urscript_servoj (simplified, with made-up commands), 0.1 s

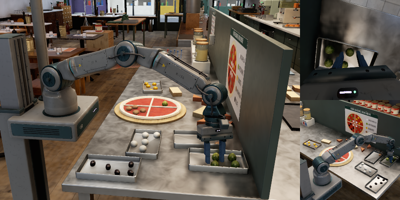R joints 16 65 -13 48 5 61 48, 722 -291 35, 6 -16 -99, -95 -33 0, 40. Torso joints 556. Base. Camera 607 -1195 564, -11 94 -34, 99 12 0
servoj([0.2877, 1.1358, -0.2220, 0.8389, 0.0820, 1.0625, 0.8311])
rq_move(162)
set_torso([0.556])
set_base([0.000, 0.000, 0.0000])

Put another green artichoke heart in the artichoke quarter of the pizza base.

servoj([0.2880, 1.1421, -0.2215, 0.8390, 0.0825, 1.0560, 0.8317])
set_base([0.000, 0.000, -0.0004])
